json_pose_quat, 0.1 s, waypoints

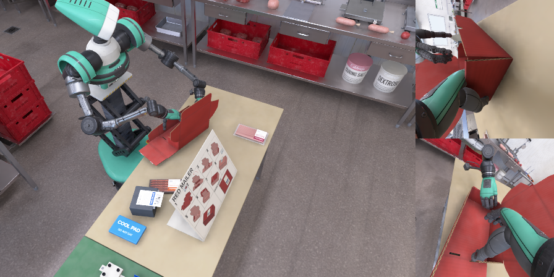R 530 -71 915, 0 1 -100, 39 92 1, 90, tips 15 -5 125, 21 100 125, 4 99 125, -13 100 121, -28 98 105. L 617 109 825, 67 -12 -73, 19 98 1, 5, tips 11 -40 122, 21 -59 124, 4 -60 124, -12 -60 121, -28 -62 109. Base. Camera 1261 -934 2119, -32 56 -77, 86 51 1
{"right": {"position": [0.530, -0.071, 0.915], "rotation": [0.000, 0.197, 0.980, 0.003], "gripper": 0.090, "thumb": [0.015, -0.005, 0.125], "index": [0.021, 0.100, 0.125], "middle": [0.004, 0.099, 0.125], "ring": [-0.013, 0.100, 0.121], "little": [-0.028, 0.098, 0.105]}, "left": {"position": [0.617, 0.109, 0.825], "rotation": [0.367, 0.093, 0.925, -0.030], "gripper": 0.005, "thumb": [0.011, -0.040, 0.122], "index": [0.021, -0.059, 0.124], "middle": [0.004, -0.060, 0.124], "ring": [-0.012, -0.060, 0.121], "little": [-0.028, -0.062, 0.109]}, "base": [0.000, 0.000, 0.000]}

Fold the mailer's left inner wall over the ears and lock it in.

{"right": {"position": [0.532, -0.070, 0.913], "rotation": [-0.003, 0.197, 0.980, 0.002], "thumb": [0.015, -0.006, 0.125], "little": [-0.027, 0.100, 0.105]}, "left": {"position": [0.619, 0.109, 0.823], "gripper": 0.000, "thumb": [0.017, -0.057, 0.115], "index": [0.020, -0.054, 0.121], "middle": [0.004, -0.058, 0.123], "ring": [-0.012, -0.058, 0.121]}, "base": [0.000, -0.001, -0.001]}
